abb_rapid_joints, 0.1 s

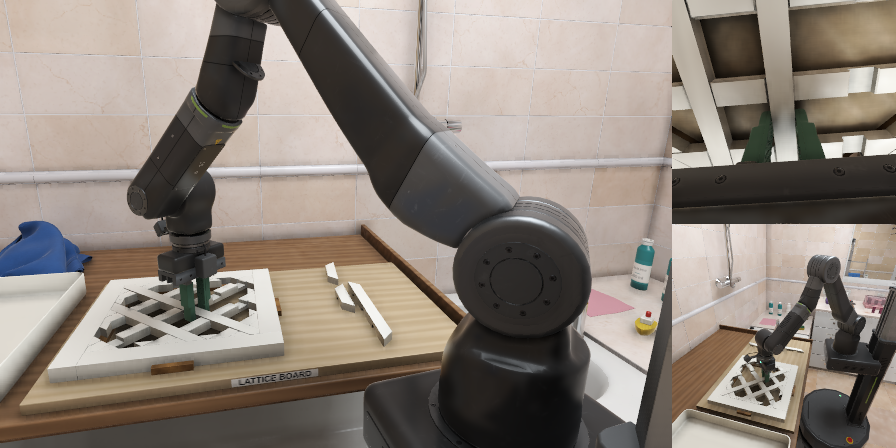R joints -43 53 81 0 46 4, 496 321 842, 0 0 -100, 64 -77 0, 21. Torso joints 473. Base. Camera -267 312 1201, 92 -31 -26, -32 -95 1
MoveAbsJ [-43.3,52.8,81.3,0.1,45.8,3.7], vmax, fine, tool0;
g_MoveTo 21.2;
Set_torso [473.0];
Set_base [0.0,0.0,0.0];

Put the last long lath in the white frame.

MoveAbsJ [-43.3,53.1,81.1,0.0,46.0,3.8], vmax, fine, tool0;
g_MoveTo 32.2;
Set_base [0.0,0.1,0.0];
